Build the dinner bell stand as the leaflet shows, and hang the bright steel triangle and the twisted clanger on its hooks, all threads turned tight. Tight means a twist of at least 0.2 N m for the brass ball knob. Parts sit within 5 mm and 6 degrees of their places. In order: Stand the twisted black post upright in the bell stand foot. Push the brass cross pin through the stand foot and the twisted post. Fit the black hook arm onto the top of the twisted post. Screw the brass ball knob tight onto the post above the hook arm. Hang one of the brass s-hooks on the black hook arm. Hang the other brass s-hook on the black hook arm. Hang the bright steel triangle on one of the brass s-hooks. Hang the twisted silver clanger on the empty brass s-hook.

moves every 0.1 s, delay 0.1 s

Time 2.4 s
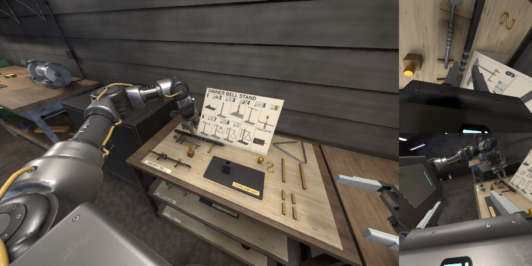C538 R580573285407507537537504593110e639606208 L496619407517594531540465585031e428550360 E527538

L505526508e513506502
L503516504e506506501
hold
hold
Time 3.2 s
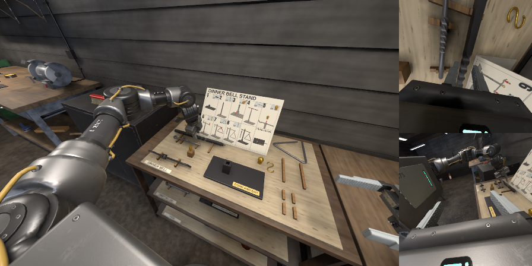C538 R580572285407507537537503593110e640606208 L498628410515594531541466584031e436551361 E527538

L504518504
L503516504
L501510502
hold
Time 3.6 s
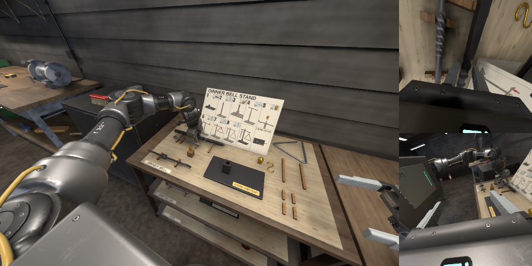C538 R580572285407507537537504593110e639606208 L499634411515594531540466585031e437555361 E527538

hold
L500499500501500500469
hold
L500500501500500500500
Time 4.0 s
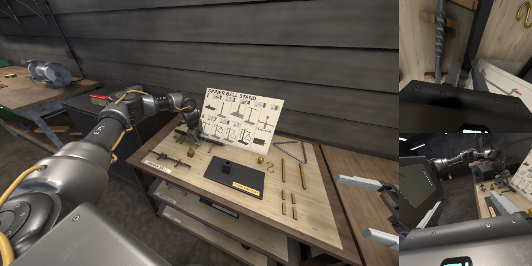C538 R580572285407507537537503593110e639606208 L499635412515594531540465585024e437555361 E527538

hold
hold
hold
L499488500
L500475500
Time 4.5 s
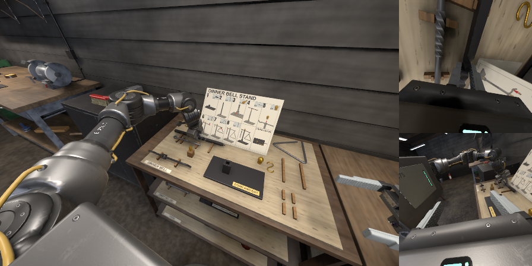C538 R580572285407507537537503593110e639606208 L500634412515594531540465585020e437555361 E527538

L501462500
L503457496500500498500
L508460488499500492500
L513466479498499485500
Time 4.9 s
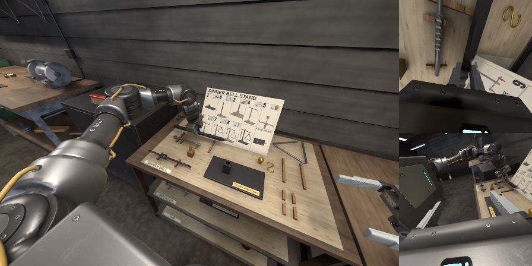C538 R580572285407507537537504593110e639606208 L500623411516594531540466585020e437549361 E527538

L515472473497498481500
L517473472496498479500
L518474471495499479500
L519474470495499479500
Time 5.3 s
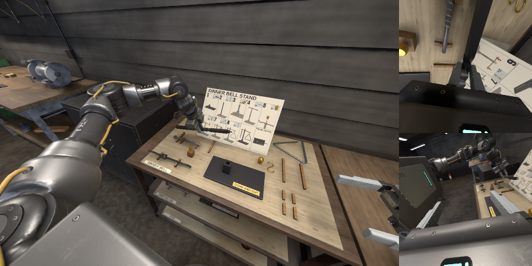C538 R580572285407507537537504593110e640606208 L505612402536589527530461587020e425548359 E527538

L519475470494499479500
L519475470494499479500
L518475471493500479500
L518474471493500479500
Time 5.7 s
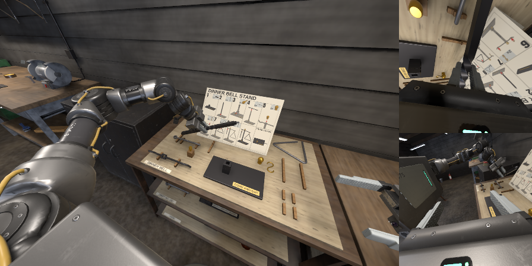C538 R580572285407507537537504593110e640606208 L512603391559578521518462591020e414552356 E527538

L518474470492501479500
L518474470492501480500
L518474471492501480500
L517474471492502480500
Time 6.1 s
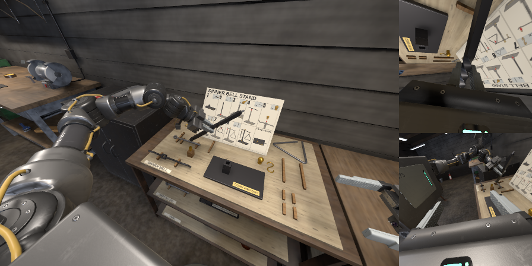C538 R580572285407507537537504593110e639606208 L519594380578562513508469595020e406558353 E527538

L517474471491502480500e487511493
L516475471491503481500e490512494
L516474470490503481500
L516475470490503481500
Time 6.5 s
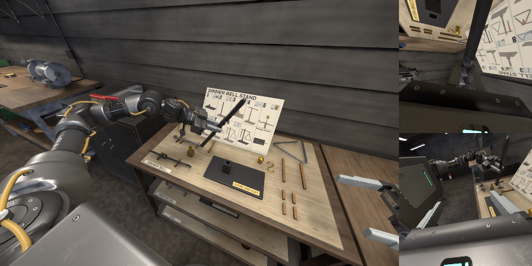C538 R580572285407507537537504593110e640606208 L525584368591541505504479598020e401562351 E527538

L516475471490504481500
L516476471490505482500
L515478472490505483500
L514483474491505484500
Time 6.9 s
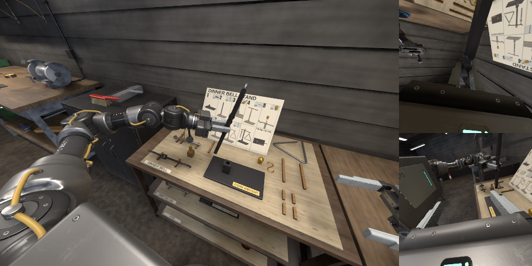C538 R580573285407507537537504593110e640606208 L532575357598517496506493600020e401570350 E527538

L509497482494503488500
L504511491
L500513497
hold
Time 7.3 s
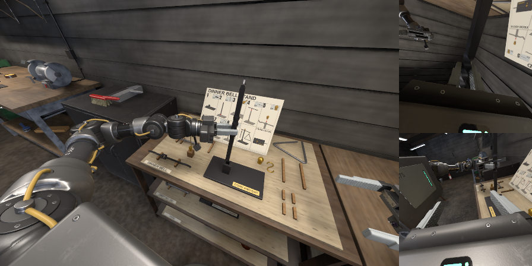C538 R580573285407507537537504593110e639606208 L535574350600501491509501600020e403578349 E527538

hold
hold
L500498500500500499500
L500498500
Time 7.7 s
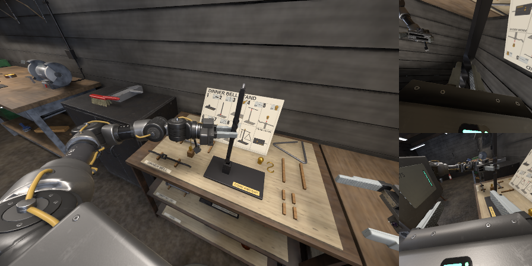C538 R580573285407507537537504593110e639606208 L535576349600501491509501600020e403579349 E527538

hold
L500500499
L501504499500501498500
L502507500
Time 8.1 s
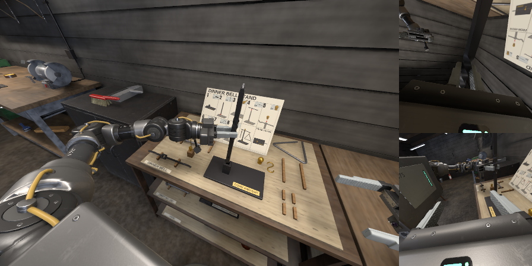C538 R580573285407507537537504593110e639606208 L535576350600500491509501600020e403579349 E527538

L501508500
L500505500
hold
hold
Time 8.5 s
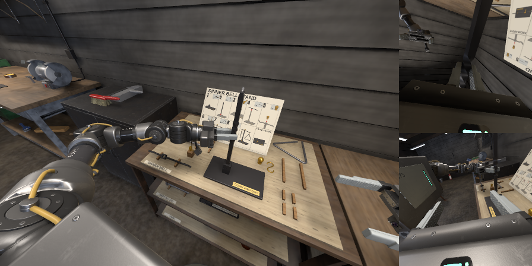C538 R580573285407507537537504593110e639606208 L536579350599499490510501599020e404582348 E527538

hold
L500498499
hold
hold
L500497498
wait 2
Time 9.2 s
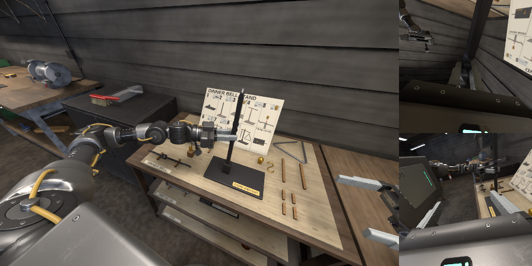C538 R580573285407507537537504593110e639606208 L536579349599499490510501599020e404582348 E527538

hold
L500496499
L500493499
hold
hold
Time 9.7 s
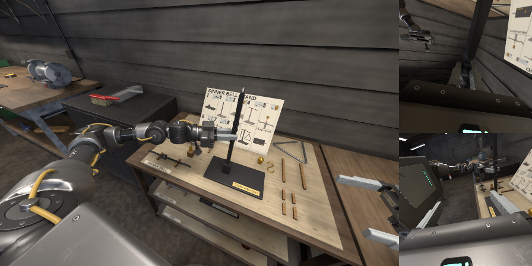C538 R580573285407507537537504593110e639606208 L536578349599499490510500599020e404581348 E527538

hold
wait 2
L500500501
L500502502
L499505501500499499500
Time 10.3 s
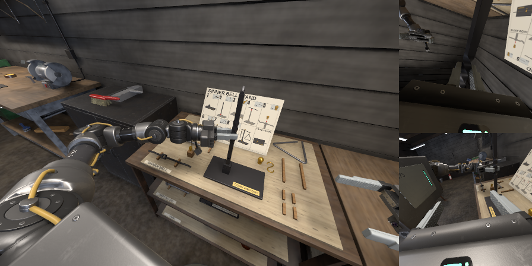C538 R580573285407507537537504593110e639606208 L536578349599499490510501599020e404581349 E527538

L499505500
L500504499
hold
hold
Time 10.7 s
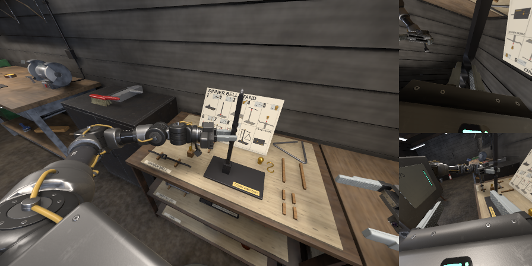C538 R580573285407507537537504593110e640606208 L536580350600499491509501600020e404583348 E527538

hold
L500505500501501499500
L500513500
L500520500e500507498
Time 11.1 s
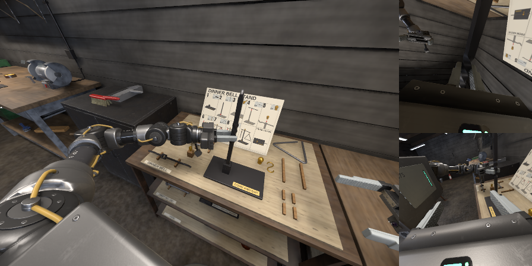C538 R580573285407507537537504593110e639606208 L536581350599499490510501600020e404583348 E527538

L500522500
L500521500
L500520500
L500515500
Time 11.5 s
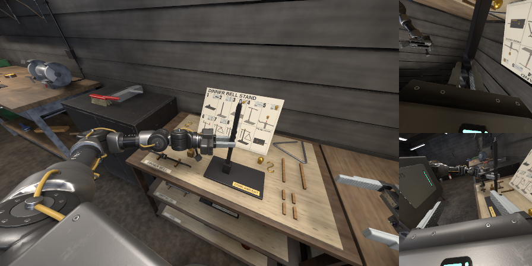C538 R580572285407507537537504593110e640606208 L536589350599498490510500599020e404586347 E527538

L500510501
hold
hold
hold
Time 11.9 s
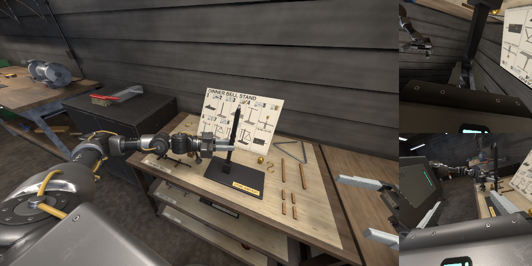C538 R580572285407507537537503593110e640606208 L536592350599497490510500599020e404588347 E527538

L500503501500500502514
L500500501
hold
hold
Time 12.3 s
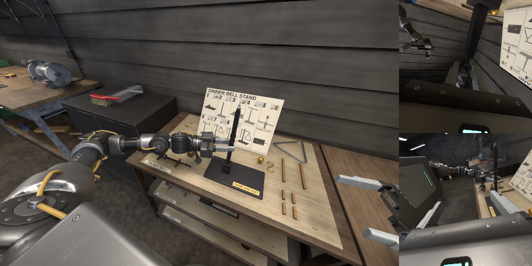C538 R580572285407507537537504593110e639606208 L536592350599498490510500599034e404588347 E527538

hold
L500500499
hold
hold
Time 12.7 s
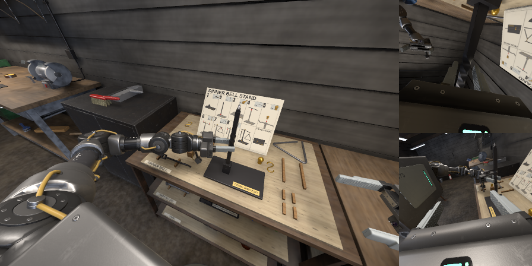C538 R580572285407507537537503593110e640606208 L536592350599499490510500599034e404588347 E527538

hold
hold
L500501500
hold
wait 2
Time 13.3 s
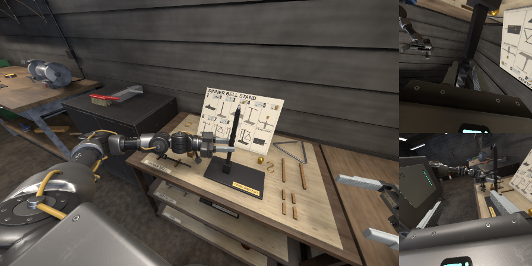C538 R580572285407507537537504593110e640606208 L536592350599499490510500599034e404588347 E527538

L488500501500500500504
L477500503
L471504508499498503500
L475508512498496507500
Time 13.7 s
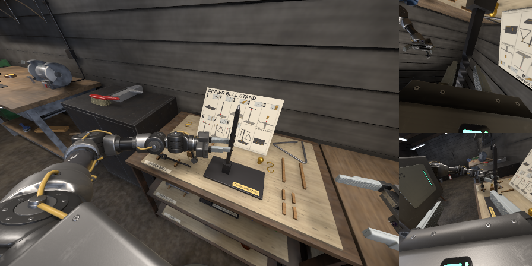C538 R580572285407507537537504593110e639606208 L530593351599499490510500599038e400587345 E527538

L482513517496493511500
L487516521495491514500
L488518523494490516500
L487517524495490516500
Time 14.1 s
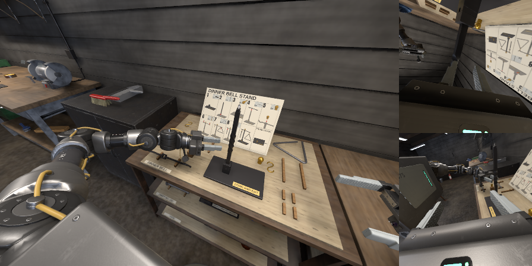C538 R580572285407507537537504593110e639606208 L523598358599515499500506600038e394582343 E527538

L485517523494489516500
L484516521494489516500
L482515519494488516500
L480514518494488516500
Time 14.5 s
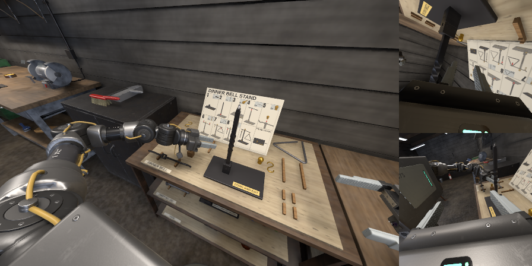C538 R580572285407507537537504593110e640606208 L518605367593536511483512598038e392576344 E527538

L479512516494488515500
L478511515493488515500
L478510512493488515500
L478508510493488515500e506481507
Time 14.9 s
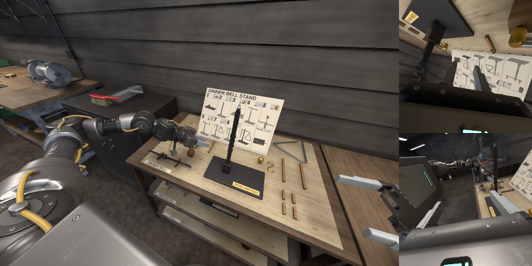C538 R580572285407507537537503593110e640606208 L510609373581555522465515592038e392571345 E527538

L479506507493488515500
L479504505493488515500
L479502501493488515500
L478500498493488515500
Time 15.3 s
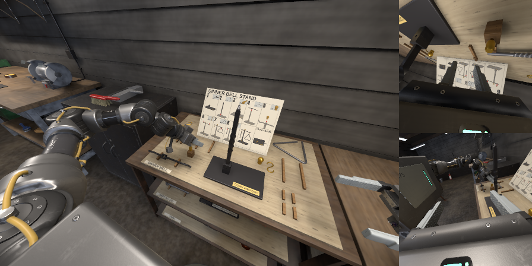C538 R580573285407507537537503593110e639606208 L501612376564572528447515584038e395564347 E527538

L478498496494488515500
L478497495495488516500
Re500500501 L479494493495488516500e524473512
L480494493496488515500e522468510
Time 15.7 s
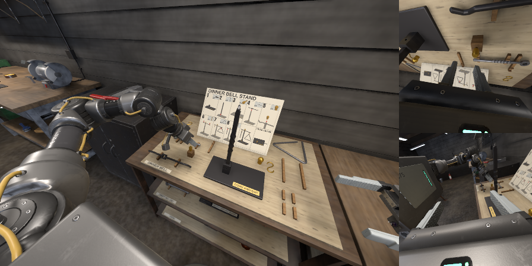C538 R580573285407507537537503593110e640606208 L492611375543585531432508573038e401557351 E527538

L487503498498491511500e520474507
L495514503499494508500e518487507
L502521506e514496506
L504521507e510500504
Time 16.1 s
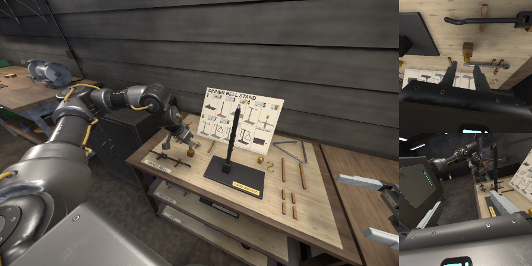C538 R580572285407507537537503593110e639606208 L488613375528590533423500564038e408548354 E527538

L504514504e503499501
L502505502e500500500
hold
hold
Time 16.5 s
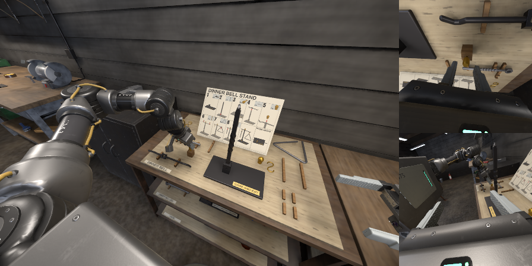C538 R580572285407507537537504593110e639606208 L489618376527591532423500564038e411547355 E527538

hold
L501508503
L503515505
L504518506
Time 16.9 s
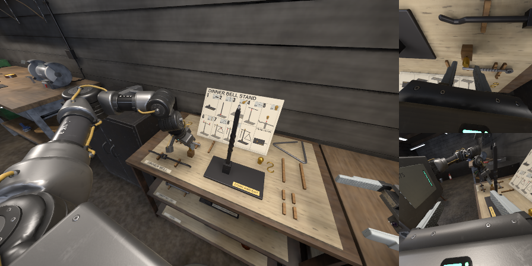C538 R580572285407507537537503593110e639606208 L489620377527591532423500564038e411548355 E527538

L504515506
L503509503
hold
L501500500
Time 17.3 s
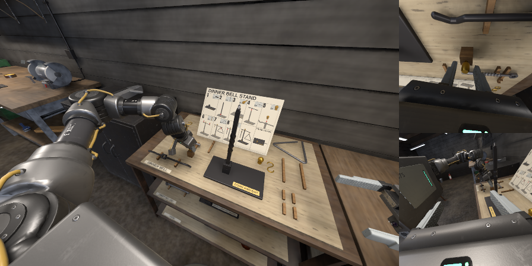C538 R580572285407507537537504593110e639606208 L491625379527591532423500564038e412552356 E527538

L500500500
hold
L500500500500500500462
hold
hold
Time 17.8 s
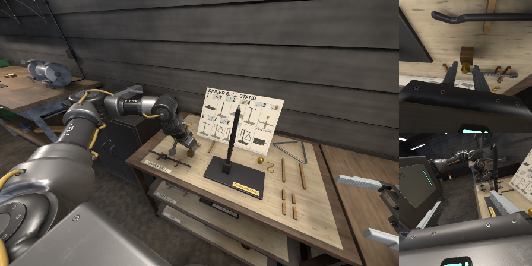C538 R580572285407507537537504593110e639606208 L491625379527591532423500564027e412552356 E527538

hold
hold
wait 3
R510492504 L499488500
R522483508500500499500 L499477500
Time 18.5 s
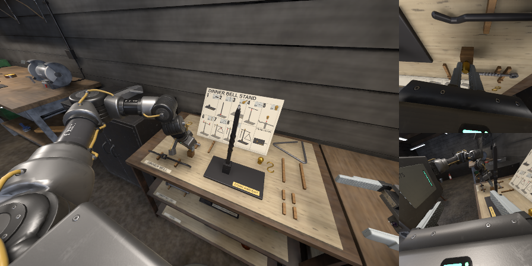C538 R580572285407507537537504593110e639606208 L491625379527591532423500564017e413552356 E527538

R534474512499501498500 L500467500e501473498
R541469515499501497500e522452506 L500466500e501468497
R546466517499501497500e524441503 L500468500e501468496
R547466516499501497500e521438503 L500475500e500475495
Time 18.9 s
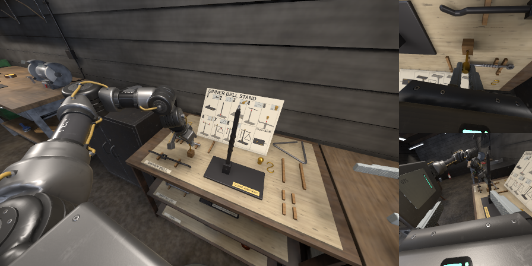C538 R592564289408509537537504593110e645594211 L491614379527590533423500564017e412544355 E527538

R545466516499502497500e516437505 L500485500e500485496
R543468515499502496500e512436506 Le500493499
R540471513499502496500e506439509
R536475510499502496500
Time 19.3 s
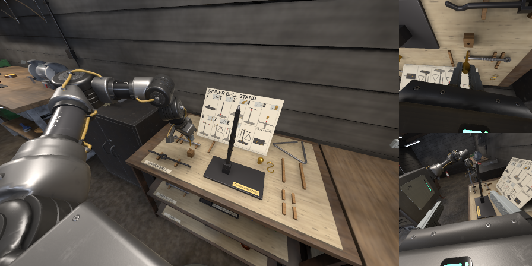C538 R610551296408514538539503592110e652569213 L491607379527591533423500564017e412537354 E527538

R532478508499502497500
R528481503498502495500
R524486496497502493500
R521489491497503491500
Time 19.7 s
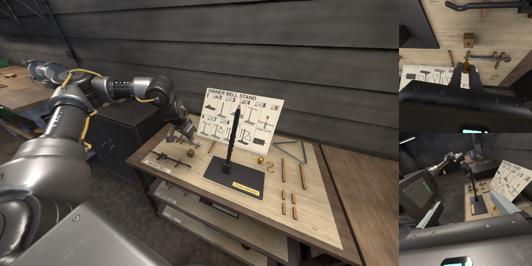C538 R623542298410518540541503591110e652547218 L491607379527591532423500564017e412537354 E527538

R509498486497503492500
R494510483498502493500e505512472
R485519480498502495500e509533461
R481522478499502496500e505533458
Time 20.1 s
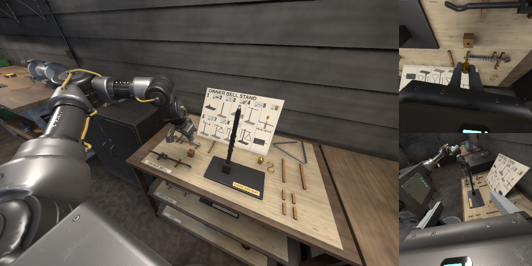C538 R628540293414529542545502589110e652537212 L491608379527591532424500564017e413537354 E527538

R472526474499502496500
R463532471499501496500
R459535469499501496500
R458536469499501497500
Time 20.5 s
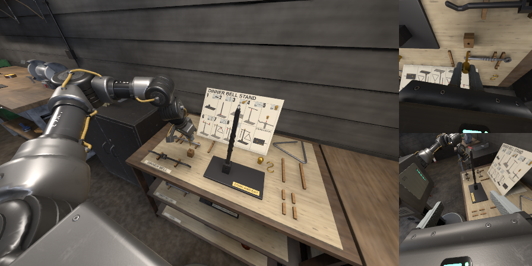C538 R617550284417534544547501588110e653550194 L491607379527591532424500564017e412537354 E527538

R459534470499501497500
R461532472499501498500
R469524479499500499500
R478518485499500499500
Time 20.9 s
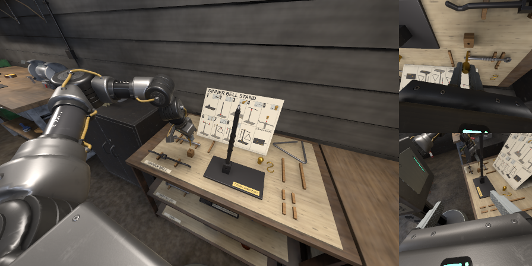C538 R601564273420539545549500587110e649555176 L491607379527591532424500564017e412537354 E527538

R489510492
hold
hold
R499500500
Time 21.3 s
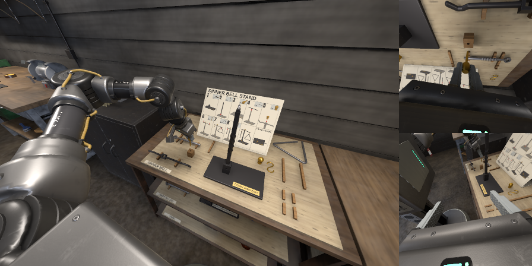C538 R596568269420540545549500587110e647554171 L491607379527591532423500564017e412537354 E527538

hold
B498500504
B494500515
B487500529
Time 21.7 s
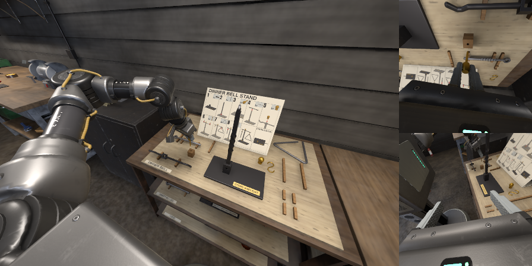C538 R596569269420540545549500587110e647554170 L491607379527591532424500564017e413536354 E527538

L497499499500499499500 B481499543
R497499499 B475499556
L497499499 B472498565
R499500500 B469498571
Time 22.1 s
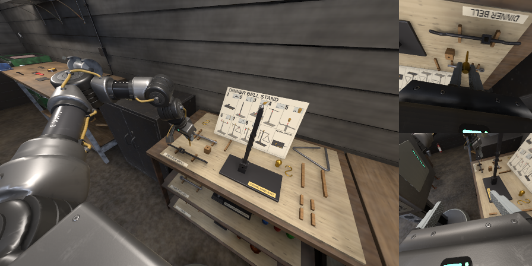C538 R596569269420540545549500587110e647554168 L491607379527591532423500564017e416537357 E527538

L499499499 B467498574
B466498574
B469498570
B471498565
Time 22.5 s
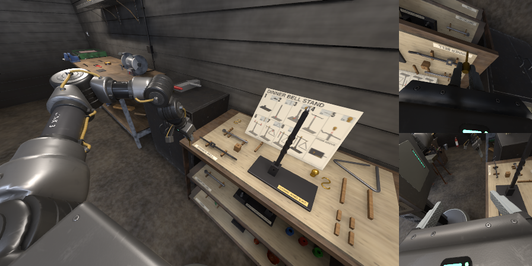C538 R596569269420540545549500587110e647554168 L490607379528590533423501564017e416537358 E527538

R501500501 L501500501 B475499555
L502500501 B480499544
B487499530
R502501500 L502500500 B493500516
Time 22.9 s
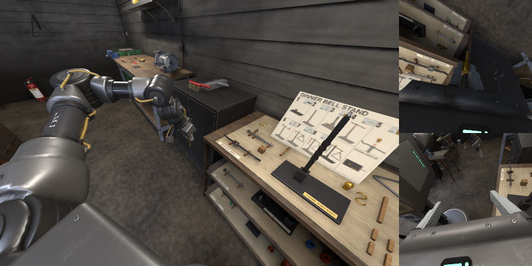C538 R596568270420540545549500587110e647554170 L491607379528590533423501564017e414537356 E527538

R502501500 L503501501
hold
R501500499
hold
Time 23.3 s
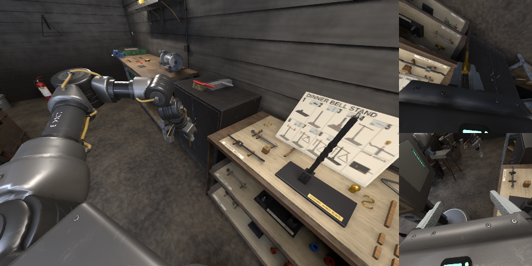C538 R596569269420540545549500587110e647554171 L491607379527591532423500564017e412537354 E527538

hold
hold
hold
E497500
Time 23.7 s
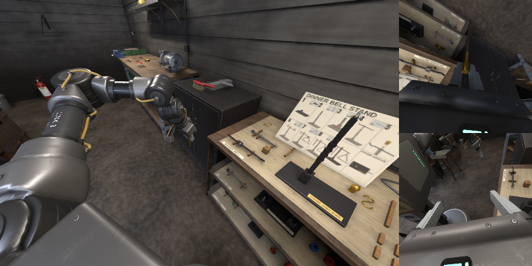C538 R596568269420540545549500587110e647554171 L491607379527591533423500564017e412537354 E527538

E478503
E449506
E419510
E406511
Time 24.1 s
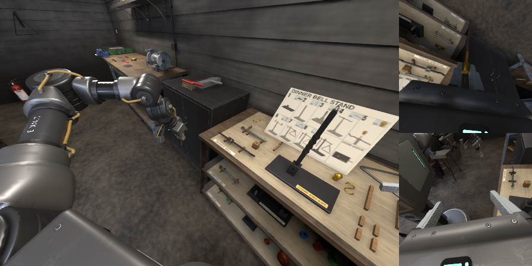C539 R591568280415540535538500592110e653554188 L474607377523590535416500554017e399536343 E520539

E414510
E443506
hold
hold
